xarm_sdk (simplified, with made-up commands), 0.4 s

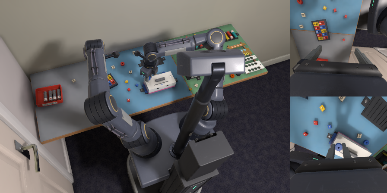R 394 5 93, 0 0 -100, 58 -81 0, 23. L 371 266 230, 0 0 -100, -100 0 0, 110. Base. Camera -326 335 1202, 47 -21 -86, -35 -94 4
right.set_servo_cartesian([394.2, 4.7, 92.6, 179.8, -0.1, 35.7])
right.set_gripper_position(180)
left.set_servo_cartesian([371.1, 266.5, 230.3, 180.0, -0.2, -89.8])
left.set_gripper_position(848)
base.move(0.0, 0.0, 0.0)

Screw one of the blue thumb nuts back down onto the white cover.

right.set_servo_cartesian([386.8, 7.2, 86.9, 179.8, 0.0, 41.0])
right.set_gripper_position(82)
left.set_servo_cartesian([371.2, 266.2, 230.3, 180.0, -0.2, -89.9])
base.move(-0.1, 0.0, 0.0)
